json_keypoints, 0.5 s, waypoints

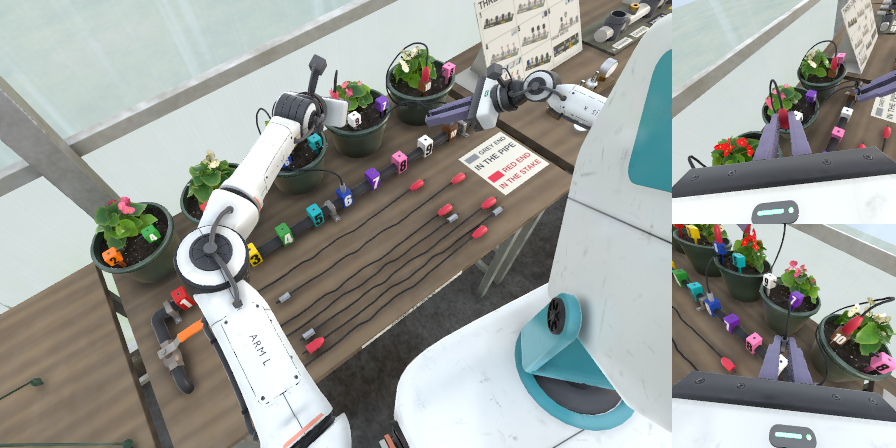R 688 -279 148, 64 54 -54, 70 -71 12, 13. L 748 -40 257, 65 -51 -56, -66 -75 -8, 17. Base. Camera 72 192 813, 54 -14 -83, -41 -90 -12
{"right": {"points": [610.7, -343.6, 213.4, 676.3, -266.7, 146.5, 699.5, -290.3, 150.4]}, "left": {"points": [669.9, 21.4, 324.9, 735.8, -53.6, 255.8, 760.1, -25.8, 258.7]}, "base": [0.0, 0.0, 0.000]}

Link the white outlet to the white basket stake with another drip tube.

{"right": {"points": [603.8, -343.7, 142.8, 689.4, -270.2, 100.7, 701.2, -286.7, 100.8]}, "left": {"points": [684.6, -38.5, 254.8, 770.9, -111.2, 212.9, 782.4, -94.8, 213.1]}, "base": [0.2, -0.1, 0.000]}
